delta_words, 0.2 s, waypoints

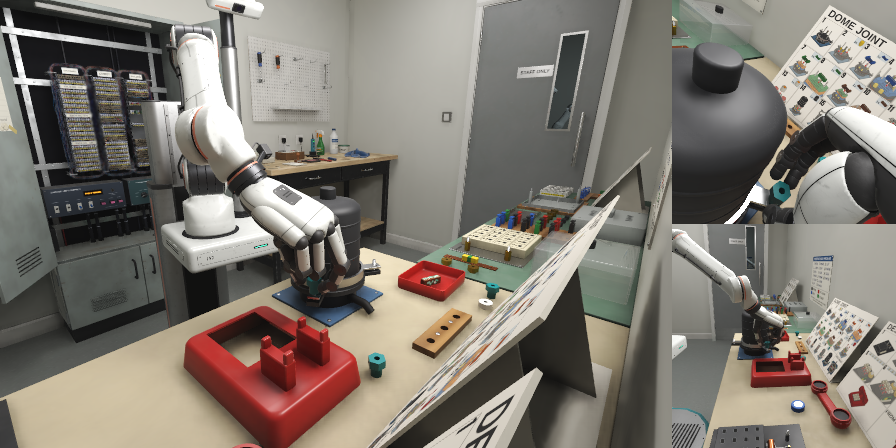R -40 269 567, 9 98 16, 93 -2 -38, 30, tips 21 41 176, 34 92 178, 9 92 178, -14 57 92, -31 57 83. Base. Camera 361, 0 29 96, 100 -1 0

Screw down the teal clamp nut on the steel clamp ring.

R near 2 tipaway 3 ccw 20 close 1t500501500i500498500m500499500r500500501l501499501 B500500500
